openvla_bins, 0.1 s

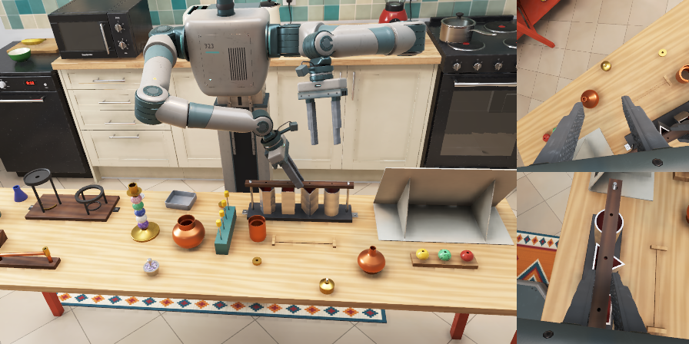R 139 33 1515, 51 73 45, -11 58 -81, 23. L 188 -89 1242, 10 98 17, -82 -2 57, 58. Base. Camera 1049, -6 -82 -57

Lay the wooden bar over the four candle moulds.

128 127 130 128 128 128 26 128 128 128 128 128 128 115 128 128 128
